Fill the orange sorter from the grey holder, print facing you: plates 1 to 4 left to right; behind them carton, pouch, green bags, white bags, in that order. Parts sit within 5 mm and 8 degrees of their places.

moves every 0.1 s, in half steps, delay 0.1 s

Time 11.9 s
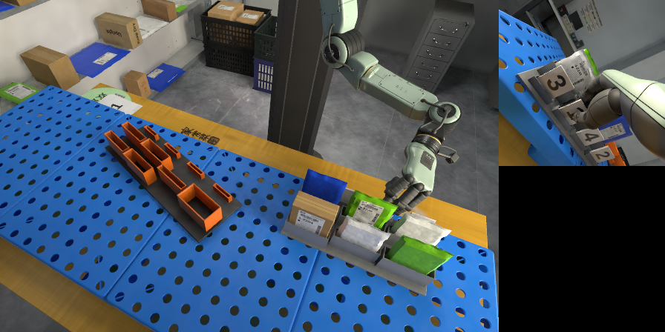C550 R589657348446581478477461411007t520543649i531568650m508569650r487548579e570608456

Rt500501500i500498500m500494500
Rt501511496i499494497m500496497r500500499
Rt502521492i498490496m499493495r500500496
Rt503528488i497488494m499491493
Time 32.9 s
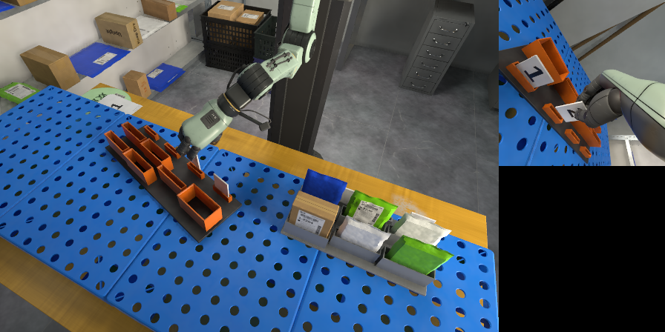C550 R460648386454586523437487423000t519547648i530565650m508564649r487551568e539615474

R504506499493492504500
R503508501494492502500
R503508501496496501500
R500510500
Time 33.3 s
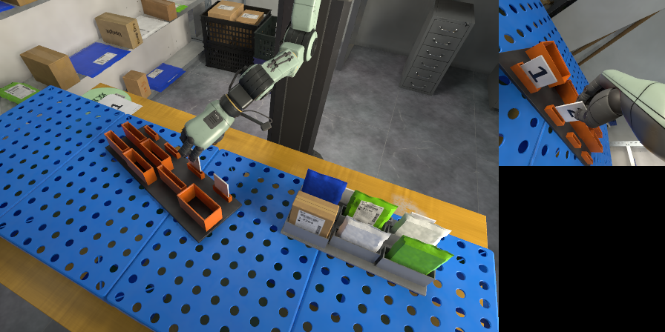C550 R461650385451585517441483421000t519547648i530565650m508564649r487551568e541616478

R500512500
R500510500
R500510500
R500510500
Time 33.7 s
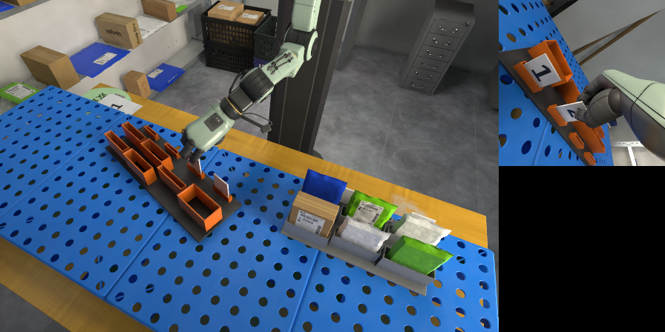C550 R461652385451585517441482421000t519547648i530565650m508564649r487551568e542616479

R500510500
R500510500
R500510500
R500510500
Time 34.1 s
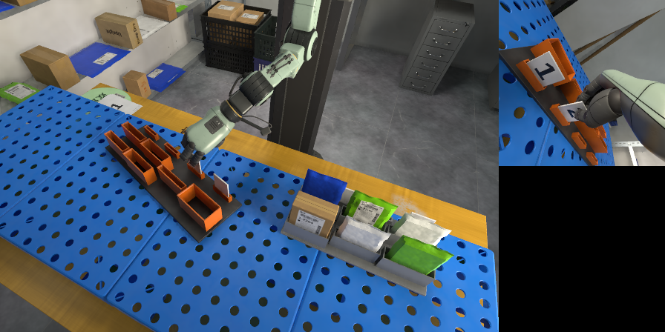C550 R461654385451586517441482421000t519547648i530565650m508564649r487551568e542616479

R500510500
R500510500t502523491i498488495m500491496r500501500
R500510500
R500508500
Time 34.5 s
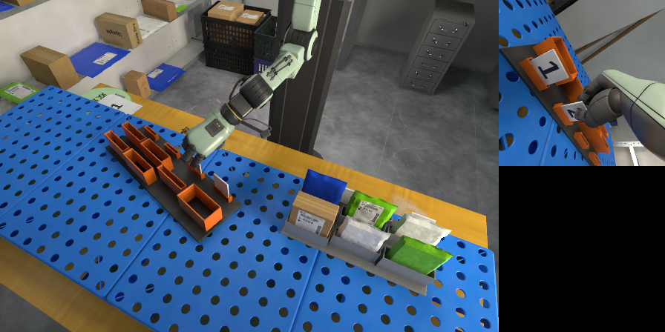C550 R461657385451585517441482421000t519547648i531564650m508565649r487551567e542616479

hold
hold
R500500500
hold
hold
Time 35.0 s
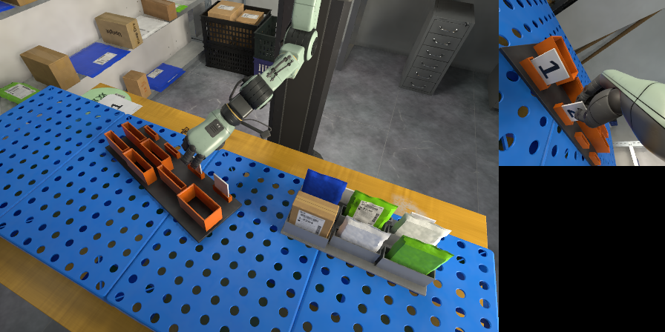C550 R461657385451585517441482421000t519547648i531564650m509565649r487552568e542616479

hold
Rt501515494i498493497m499494497
Rt500504499i499498499m500498499
Rt500499500i500501500m500501500
hold
Rt500499500i500501500m500501500
Ri500501500m500501500
Rt500497500i500504500m500504500
Rt500494500i500507500m500506500r500498504
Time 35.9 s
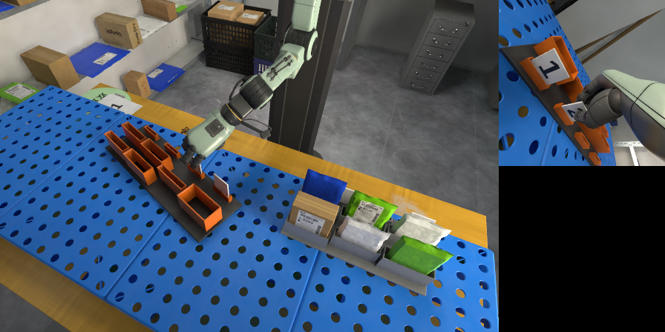C550 R461657385451585517441482421003t519544648i531567650m509567650r487552568e542616479

Rt500494500i500506500r500499506
Rt500497500r500499506
Rm499501500r500499507
Rr500499506
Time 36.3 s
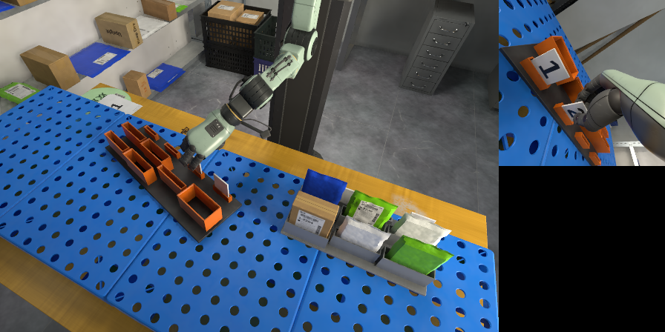C550 R461657385451585517441482421015t519539648i531573650m509572650r487550574e542616479

Rr500499505
R500496500
R502486499
R502466499
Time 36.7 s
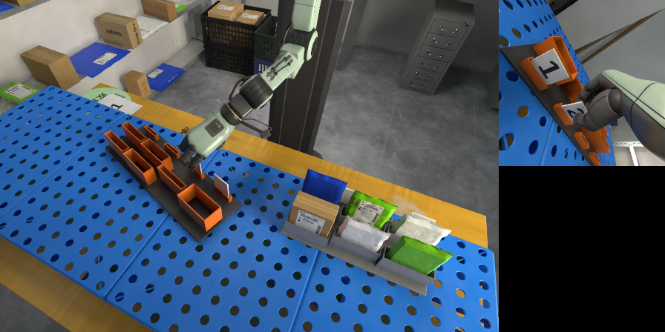C550 R461656385451585517441482421015t519539648i531573650m508573650r487549579e542616479

R506446498
R518434495500498500500
R541430489498496501500
R574436482496494501500
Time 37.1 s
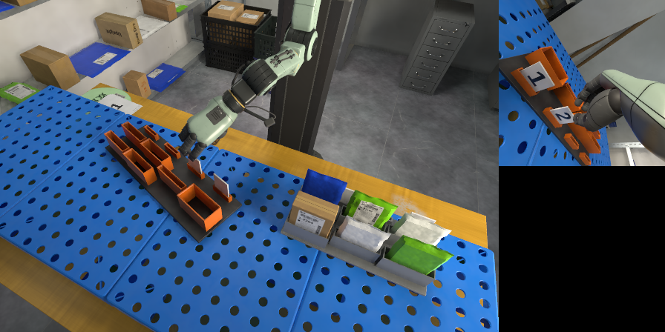C550 R464644384451585516442481420015t519539648i531573650m508573650r487549579e542616479

R602448476496492501500m500501500
R617458470494492499500
R623466468493490500500t500499500i499501500
R625470467493490500500
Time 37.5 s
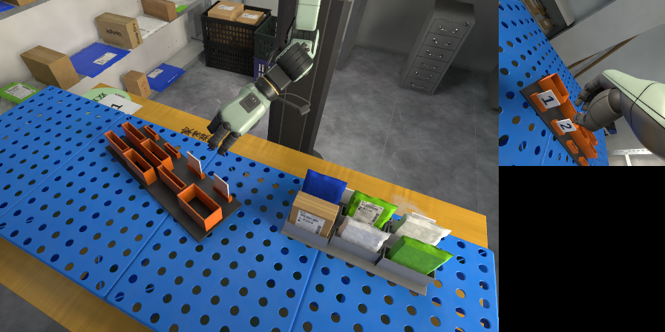C550 R486633378449586509447477418015t519539648i531573650m508573650r487549580e544616480

R624474470492490498500i500501500m500501500
R626478469493490497500
R628482468493490497500t500499500
R628484465492490498500
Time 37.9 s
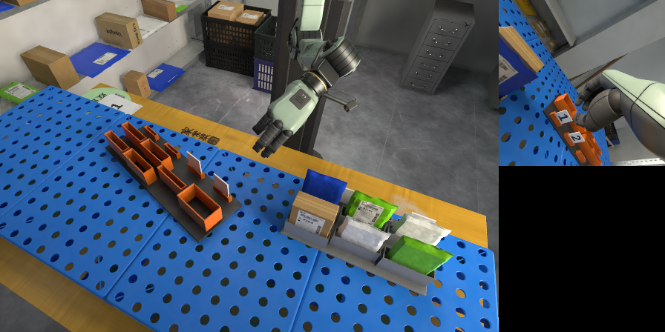C550 R513627370448586500454472416017t519538648i531574650m508574650r487549580e546616479

R626488466493490497500i500501500m500501500
R628492468493490497500
R629496467494490499500
R629502467494490499500
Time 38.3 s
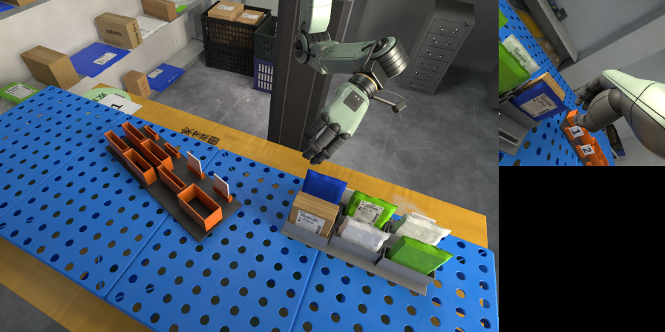C550 R541624362449585491460467415019t519537648i531575650m508575650r487549580e550615472

R628508465493490497500
R626514466493490497500
R626518466496490498500
R626524466496490498500
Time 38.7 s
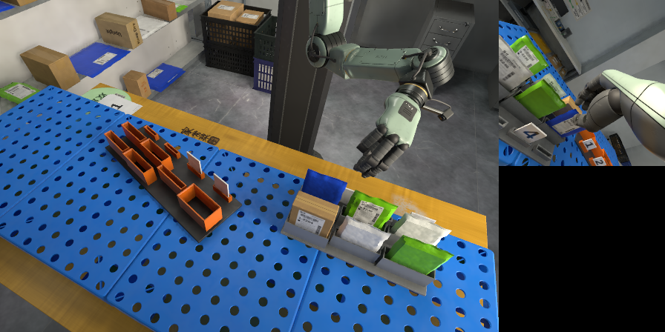C550 R569626354450585483466463414019t519537648i531575650m508575650r487549580e559613463

R624530466495490496500
R619536466495492496500
R613542468496492498500
R595548470496492498500
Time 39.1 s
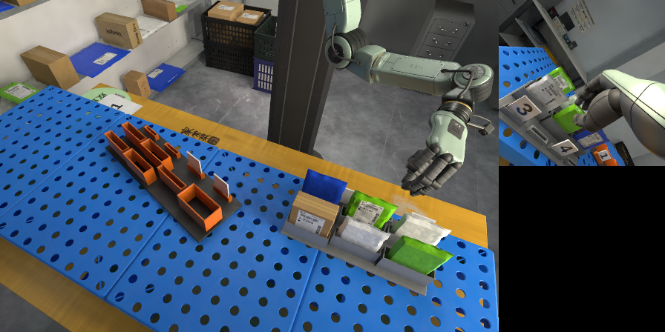C550 R596633346451584478471460413019t519537648i531575650m508575650r487549580e572607454

R571552477498494497500
R543550486
R519540492499496498500
R505526497
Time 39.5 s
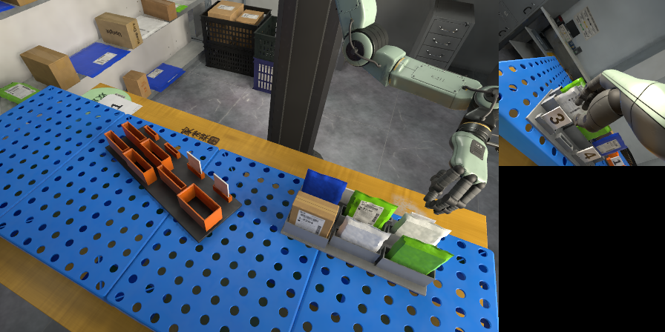C550 R609644341452584475473459413019t519537648i531575650m508575650r487549580e582601447

R502514499
hold
hold
hold
R496504498
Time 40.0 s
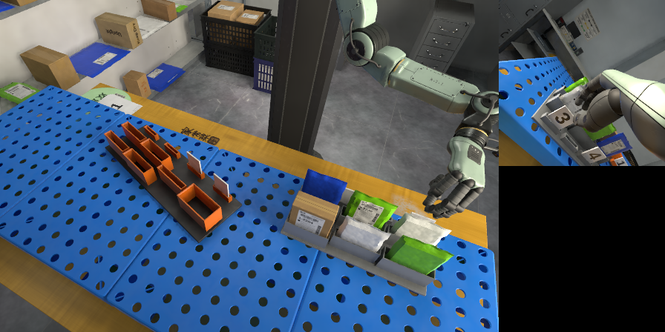C550 R610646341453584474474459413019t519537648i531575650m508575650r487549580e582601447

R494510494
R494524492
R495536489499502498500t500501500i500499500m500499500
R496540493t501502500
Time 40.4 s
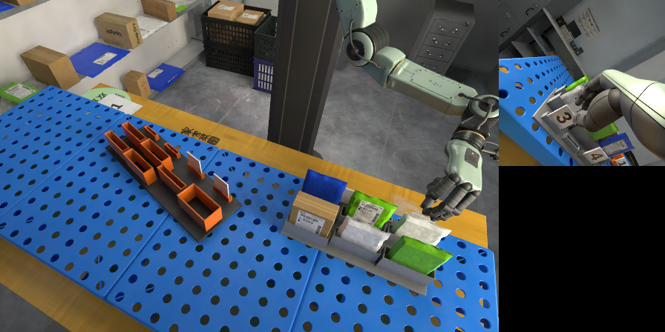C550 R609649340453584474474459413019t519537648i531575650m508575650r487549580e582600446

R499536498t501509498i499496499m500496499r500500498
R501526502t500502500i500498500m500498500r500499500
R501512502t500503500i500496500m500496500
R500504500m500497501r500500501
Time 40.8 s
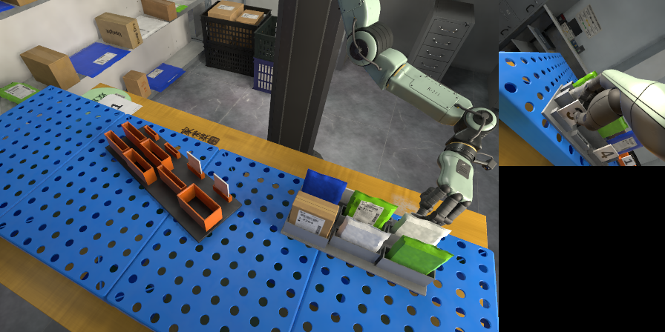C550 R608657339453584474473459413010t520543648i530572649m508572649r487549578e584599444

Rt500502500i500496500m500496500
Rt500503500i500496500m500495500
Ri500496500m500495500
Rt500503500i500496500m500495500
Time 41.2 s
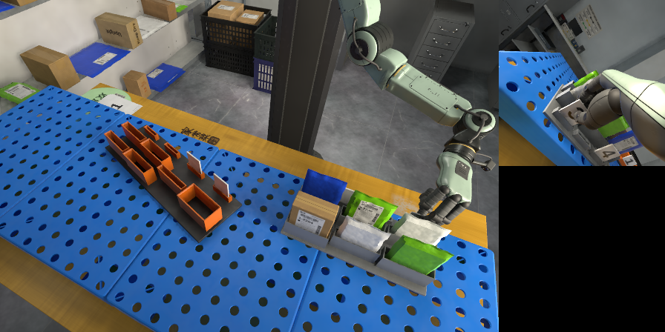C550 R608657339453585474473459413006t520543648i531569650m508568650r487549579e584599444

Rt500498500i500495500m501500500
Rt500503499i499498499m500498499
Rt501513496i498495498m499494497r500500498
Rt502523492i498492496m499490495r500500496
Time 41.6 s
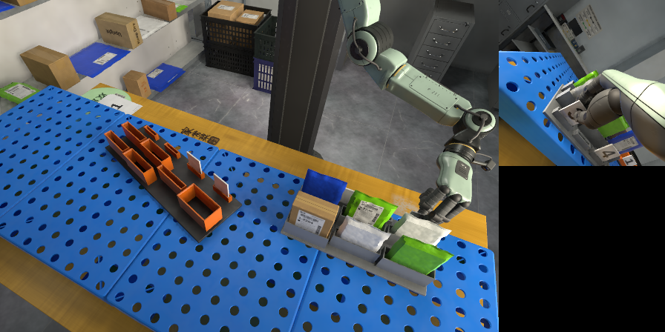C550 R608657339453585474473459413003t520543648i531565650m508566650r487549579e584599444

R501496502t503524490i498490495m499489494
R503488505t503523491i498489495m499488494r500500496
R504474509r500500497
R503458515r500500497
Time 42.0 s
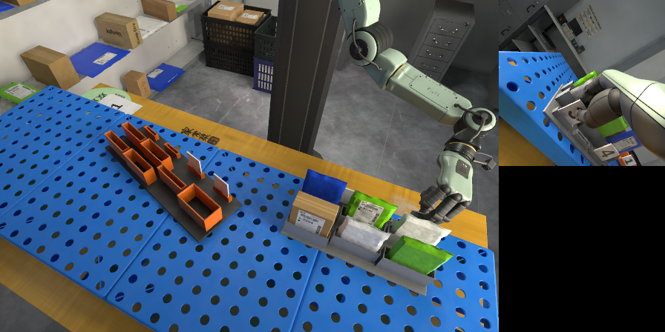C550 R609656340453585474473459413000t520547648i531565649m508565649r487549575e584599445

R498442518r500501497
R484436523503502501500
R458438528503504501500m499490495r500501497
R435446532503504501500
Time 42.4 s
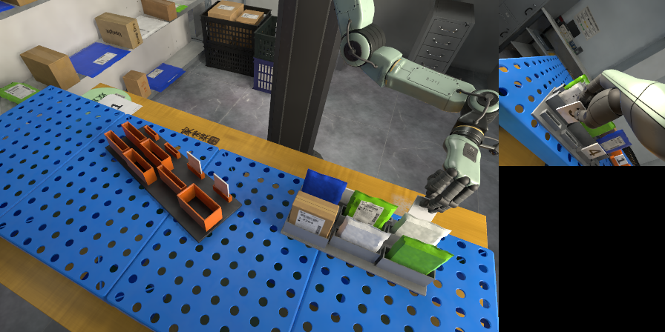C550 R608645344453585475473459413000t520546648i530565649m508563649r487550571e580603449

R413454536503506501500r500501497
R395460541504508499500
R383470544504510499500
R379480545504510499500
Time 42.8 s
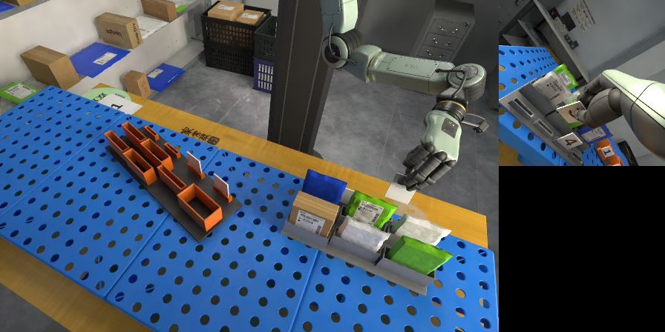C550 R590634352454586479469462413000t520546648i530565649m507563649r487551568e569609458

R377486546507510500500
R376490544507510500500
R377494543504510499500
R377496543504510499500
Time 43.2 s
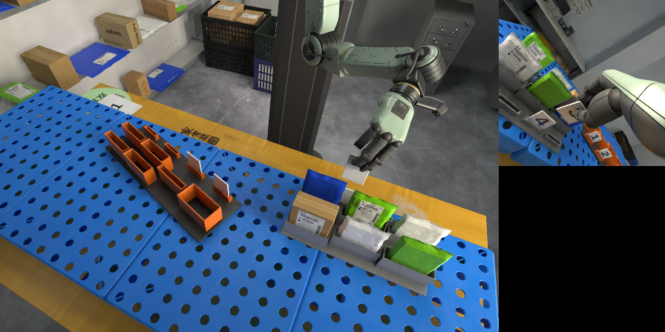C550 R564630363454588485463466413000t520546648i530565649m507563649r487551568e555614470

R376498542506510498500t502522491m500490495r500501499
R376498542506510498500
R376500542506510498500
R378502541504510499500
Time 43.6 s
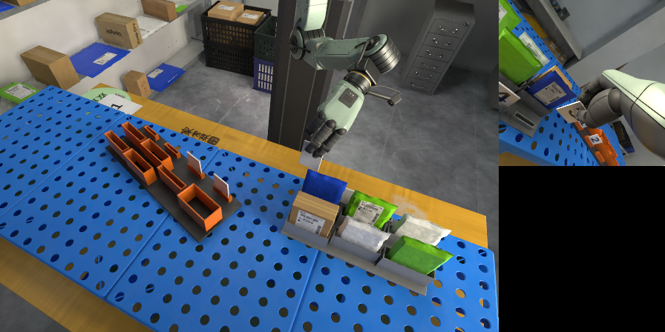C550 R537630373456589492456471415000t520546648i530565649m508563649r487551567e547616482

R380502539504510499500
R383502537504510499500
R386502535503508498500
R391502534503508498500
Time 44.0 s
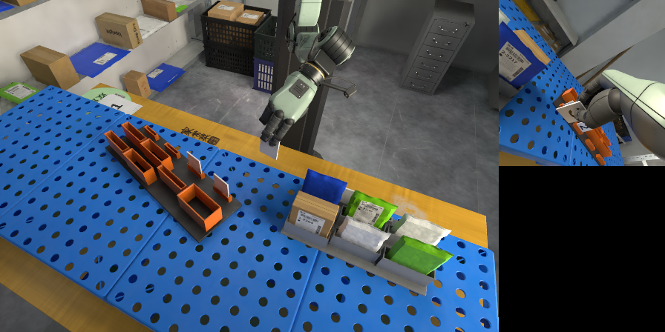C550 R511630383458591499450475417000t520546648i530565649m508563649r487552567e545616491

R392502533504508499500
R392504533504508499500
R391504532504508499500
R390506533504508499500
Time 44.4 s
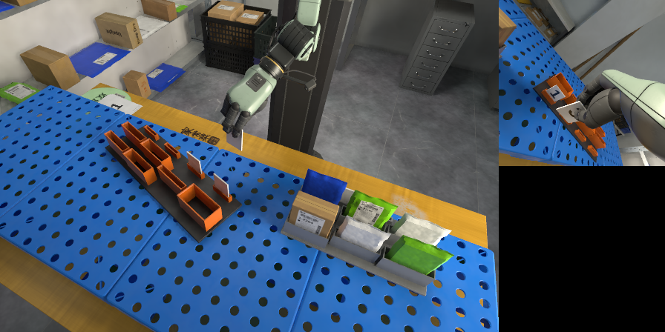C550 R487631391461592504445480419000t520546648i530565649m508563649r487552567e547616492

R387508532503510498500
R382512533503510498500
R381516534504508499500t501523491i498490496
R387526532504508499500
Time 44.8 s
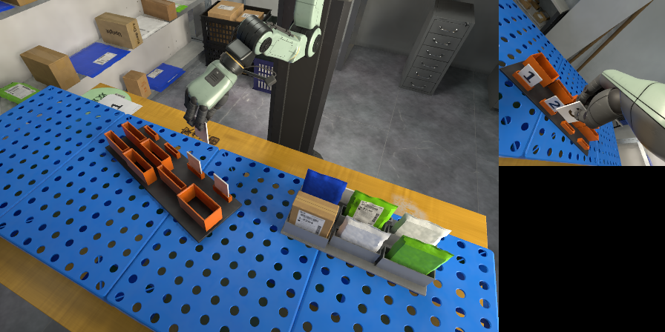C550 R460633400464593509439484423000t520546648i530565649m508563649r487552567e543616483

R398534527503508498500
R424540519502506499500
R452546511501504502500
R477544506
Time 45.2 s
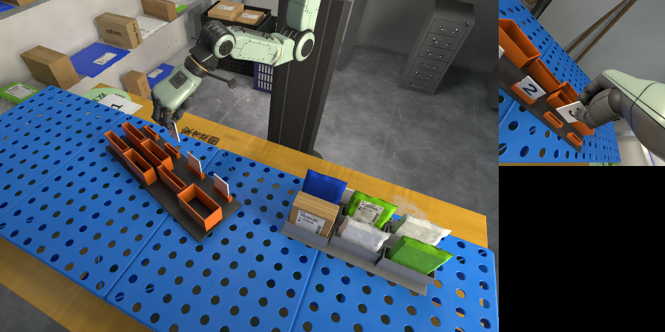C550 R442639406466593513435487425000t520547648i531565649m508564649r487552567e538616480

R493532500
R499520498
R500510500
R500504500
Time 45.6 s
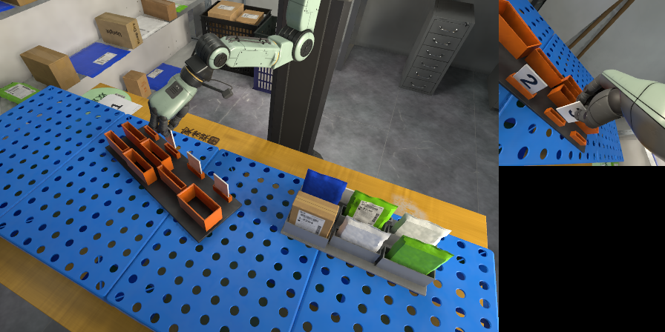C550 R439647407466593513435487425000t520547648i531565649m508564649r487552567e538616480

R500502500
hold
hold
R500502500
R502504499500498500500
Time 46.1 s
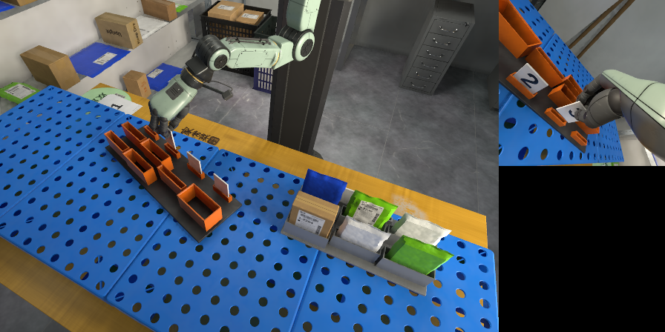C550 R439647407465593513435486425000t520547648i531565649m508564649r487552567e538616480

R503506498500494500500
R503508498501492502500
R502508499501494502500
R502508499
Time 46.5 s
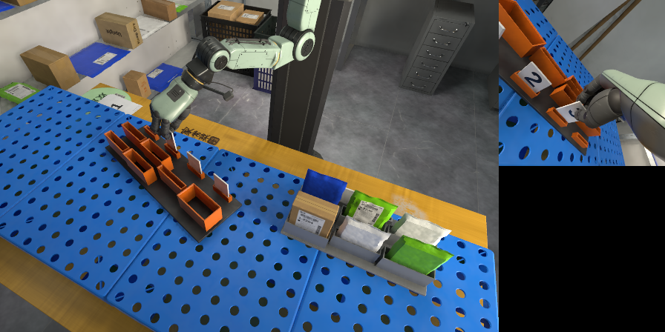C550 R439649406464593512438486423000t520547648i531565649m508564649r487552567e538616481

R500510500
R500510500
R500510500
R500510500
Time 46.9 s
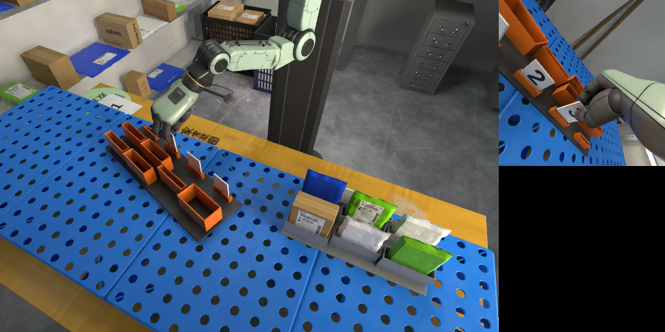C550 R439651406464593512438486422000t520547648i531565649m508564649r487552567e539616481

R500510500
R500510500
R502510499
R502508499
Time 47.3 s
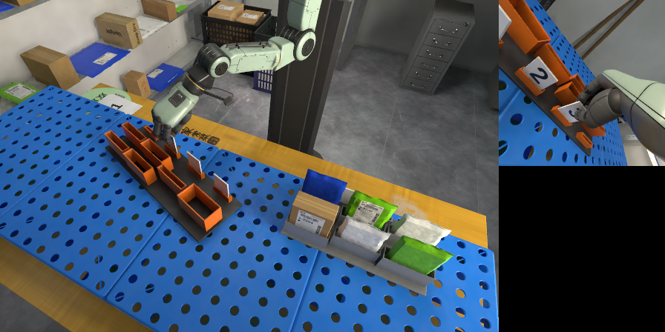C550 R439653406464593512438487422000t520547648i531565649m508564649r487552567e539616481

R500508500
R500510500
R500512500
R499510498
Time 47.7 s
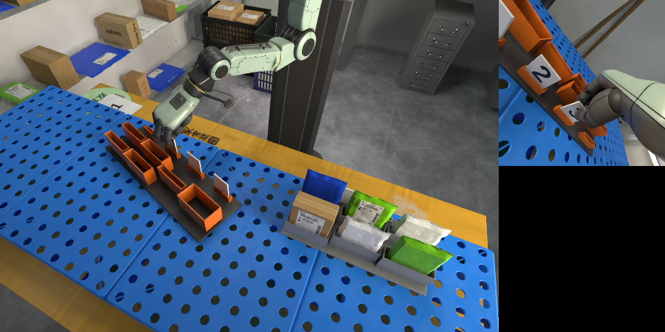C550 R439655406464593512438487422000t519547648i531565649m508564649r487552567e539616481

R500508500
R502504499
hold
hold
